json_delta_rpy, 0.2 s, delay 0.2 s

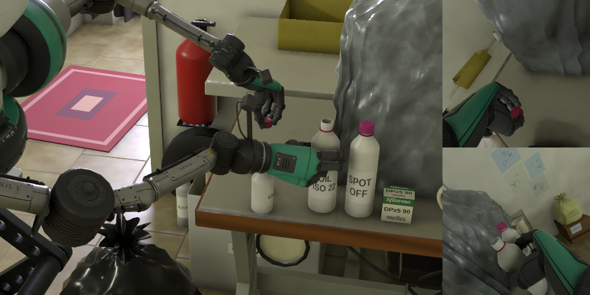R 638 301 132, 42 85 -32, 90 -44 2, 52, tips 15 13 125, 23 80 126, 6 79 126, -10 40 66, -22 39 59. L 489 518 70, 1 1 -100, -61 -80 -1, 18, tips 16 -32 123, 21 -63 125, 3 -66 126, -13 -60 122, -28 -62 109. Camera 723 -959 872, -20 84 -50, 98 22 -1

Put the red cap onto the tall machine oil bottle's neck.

{"right": {"position": {"x": 0.0, "y": 0.1, "z": 0.0}, "grip": 0.35, "thumb": {"thumb_x": 2.2, "thumb_y": 25.0, "thumb_z": -8.1}, "index": {"index_x": -1.5, "index_y": -13.2, "index_z": -2.1}, "middle": {"middle_x": 0.0, "middle_y": -11.5, "middle_z": -4.1}, "ring": {"ring_x": 0.1, "ring_y": -0.7, "ring_z": -2.3}, "little": {"little_x": 0.7, "little_y": 0.8, "little_z": -2.5}}, "left": {"position": {"x": 15.1, "y": -33.0, "z": 28.0}, "rotation": {"roll": 0.0, "pitch": 0.0, "yaw": 2.2}, "grip": 0.03, "thumb": {"thumb_x": 0.9, "thumb_y": -3.3, "thumb_z": -1.1}, "index": {"index_x": -0.2, "index_y": 2.1, "index_z": -1.0}, "middle": {"middle_x": 0.1, "middle_y": 3.0, "middle_z": -1.2}, "ring": {"ring_x": 0.0, "ring_y": 1.9, "ring_z": 0.0}, "little": {"little_x": -0.1, "little_y": 1.0, "little_z": 0.0}}}
